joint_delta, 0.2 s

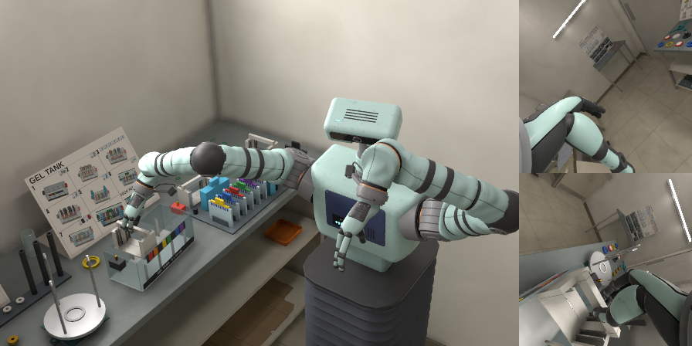R joints 121 38 125 102 -49 -82 -113, 396 -597 1039, 5 -28 -96, 99 17 0, 7, tips 13 28 104, 18 48 105, 3 48 105. L joints 136 73 -81 96 138 -113 90, 454 188 1352, 0 0 -100, -100 0 0, 81, tips 13 10 103, 18 -89 104, 3 -90 105. Torso joints 263. Base. Camera 1356 685 2203, -66 -53 -54, -60 80 -4

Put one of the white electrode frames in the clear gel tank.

R470503528502531506472493t501515495i499491496m501495497 B500500500
